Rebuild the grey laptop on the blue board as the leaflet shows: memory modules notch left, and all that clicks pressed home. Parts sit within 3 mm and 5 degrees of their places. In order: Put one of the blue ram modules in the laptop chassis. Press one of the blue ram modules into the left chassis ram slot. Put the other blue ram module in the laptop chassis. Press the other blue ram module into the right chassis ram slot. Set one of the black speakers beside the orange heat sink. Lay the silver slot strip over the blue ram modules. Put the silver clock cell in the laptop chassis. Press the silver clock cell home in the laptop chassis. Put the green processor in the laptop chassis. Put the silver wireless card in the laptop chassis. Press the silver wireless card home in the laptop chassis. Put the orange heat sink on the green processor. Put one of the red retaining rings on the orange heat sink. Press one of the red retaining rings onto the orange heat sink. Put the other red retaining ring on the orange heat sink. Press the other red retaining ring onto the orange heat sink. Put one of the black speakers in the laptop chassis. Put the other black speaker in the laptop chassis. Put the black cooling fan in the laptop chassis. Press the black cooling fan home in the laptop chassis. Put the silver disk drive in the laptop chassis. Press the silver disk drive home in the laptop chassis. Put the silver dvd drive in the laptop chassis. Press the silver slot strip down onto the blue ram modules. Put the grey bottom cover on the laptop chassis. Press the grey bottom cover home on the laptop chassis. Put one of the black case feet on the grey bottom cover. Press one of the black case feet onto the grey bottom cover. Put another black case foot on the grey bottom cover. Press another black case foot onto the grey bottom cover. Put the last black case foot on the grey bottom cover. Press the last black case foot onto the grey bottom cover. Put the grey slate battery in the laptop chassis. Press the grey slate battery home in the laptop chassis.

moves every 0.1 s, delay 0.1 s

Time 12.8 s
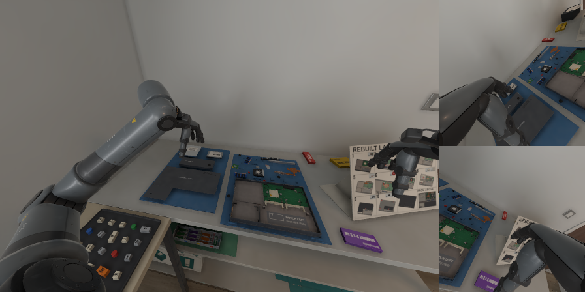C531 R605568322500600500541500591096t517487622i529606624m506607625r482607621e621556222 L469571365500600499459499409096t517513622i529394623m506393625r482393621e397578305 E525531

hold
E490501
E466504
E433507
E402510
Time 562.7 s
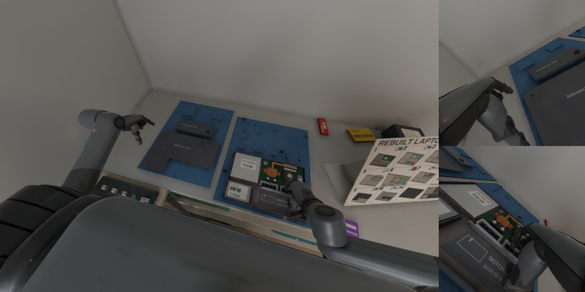C557 R565651287501600505519495598018t517522608i526570609m506544575r487540567e623555220 L405641358513599499483501401071t517513622i529396624m506456575r487460567e395605247 E515557

L500518500
L500510500
hold
hold
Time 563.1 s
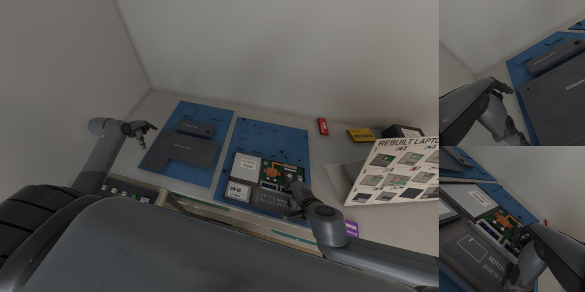C557 R565651287501600505519495598018t517522608i526570609m506544575r487540567e623555220 L405649358513599499483501401071t517513622i529396624m506456575r487460567e397606247 E515557

hold
R500493500
R500487500
R500487500
R500490500
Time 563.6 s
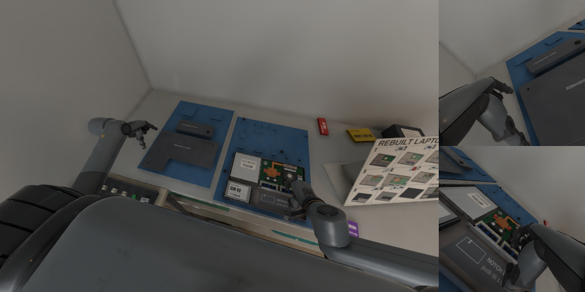C557 R564649287501600505519495598018t517522608i526570609m506544575r487540567e623553219 L405649358513599499483501401071t517513622i529396624m506456575r487460567e397606247 E515557

R498491500e501489509
R498492500e501480520 Le500499499
R499492501e500475525
R499493501500500501500e498472529
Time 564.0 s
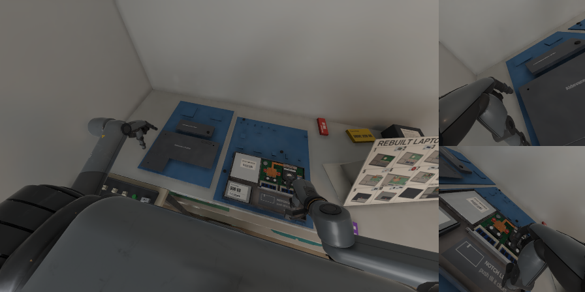C557 R564645287501600506518494598018t517522608i526570609m506544575r487540567e624547223 L405649359513599499483501401071t517513622i529396624m506456575r487460567e397606247 E515557

R501493501e495472529
R503495500e495482518
R503498499499500499500
R501500499
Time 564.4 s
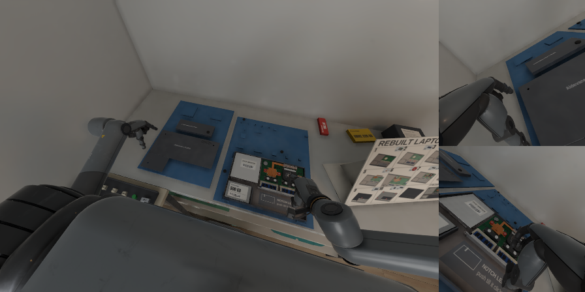C557 R565642287500600506519494598018t517522608i526570609m506544575r487540567e622537233 L405649358513599499483501401071t517513622i529396624m506456575r487460567e397606247 E515557

hold
hold
hold
hold
hold
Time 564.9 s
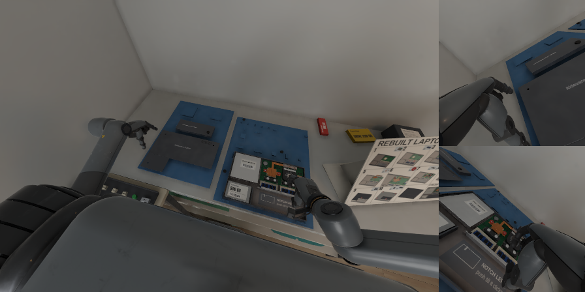C557 R565642287501600505518495598018t517522608i526570609m506544575r487540567e622537234 L405649358513599499483501401071t517513622i529396624m506456575r487460567e397606247 E515557

hold
hold
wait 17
R497500508500501500500t500497500i500504500e500504506
R494499517t500491502i501509502e500508510
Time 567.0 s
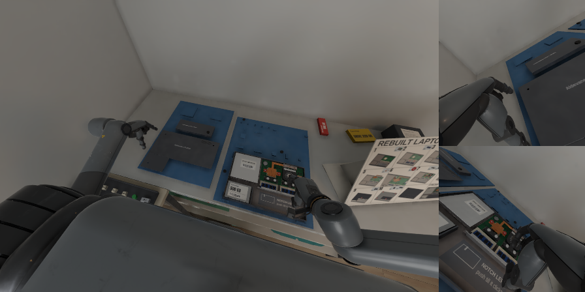C557 R565642288501600505519495598018t517522608i526570609m506544575r487540567e622537234 L405649358513599499483501401071t517513622i529396624m506456575r487460567e397606247 E515557

R491498528500501501500t500486509i501514509e499511515
R488498537501502502500t500485514i501517516e498513522
R486498541501502502500t500483513i501516513e495513528
R485497541500502501500t500483508i501517507
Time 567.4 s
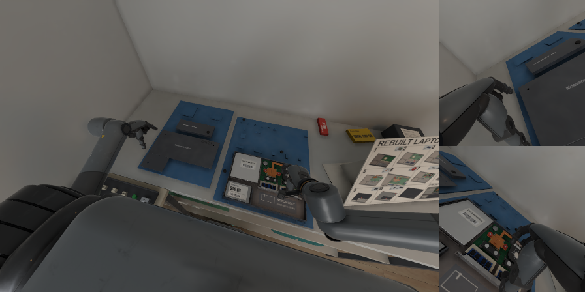C557 R560642301499600505521495598042t517507619i527588622m506544575r487540567e622541241 L405649358513599499483501401071t517513622i529396624m506456575r487460567e397606247 E515557

R480497540500503502500t500482501i501511501
R474497537501503502500i501510499
R467499530501503502500e480509541
R460499523500503502500e476510542
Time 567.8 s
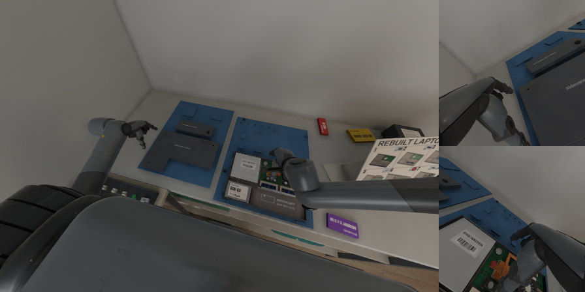C557 R550641318497600505525496597068t517488622i529603625m506544575r487540567e617545256 L405649358513599499483501401071t517513622i529396624m506456575r487460567e397606247 E515557

R455499518500503502500e473514539
R453501513500503502500e472516535 Le501501501
R453501511501503502500e469517533
R453501512501502502500e467516530
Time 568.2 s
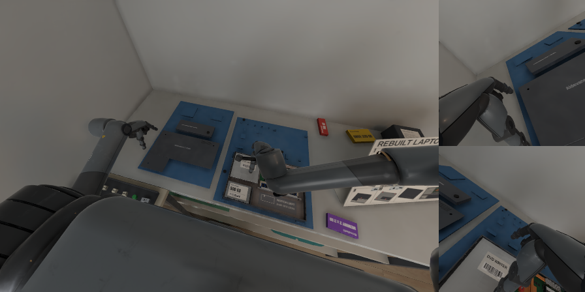C557 R530641325494600505530497595071t517487622i529605623m506544575r487540567e605551274 L405649358513599499483501401071t517513622i529396624m506456575r487460567e397606247 E515557

R453500512500502503500e465514527
R453501511500503503500e464514524
R453501511500503502500e462515521
R455502511500503502500e463515517
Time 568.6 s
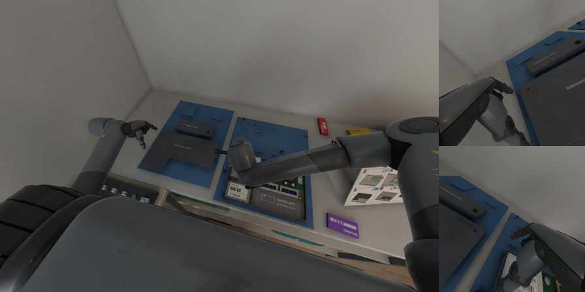C557 R509641330490599506534498594071t517487622i529605623m506544575r487540567e589557286 L405649358513599499483501401071t517513622i529396624m506456575r487460567e397606247 E515557

R464509509501502502500e468514512
R475515506501501502500
R488516504
R497514501
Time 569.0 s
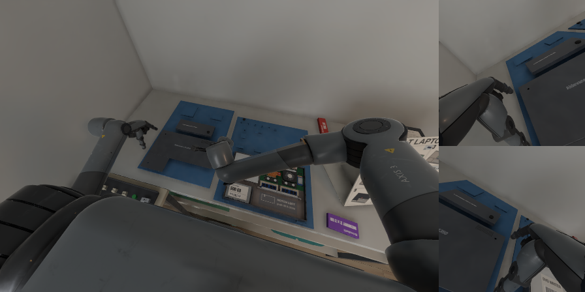C557 R494646334488599506537499593071t517487622i529605623m506544575r487540567e575564292 L405649358513599499483501401071t517513622i529396624m506456575r487460567e398606247 E515557

R501509500500500500500
hold
hold
hold
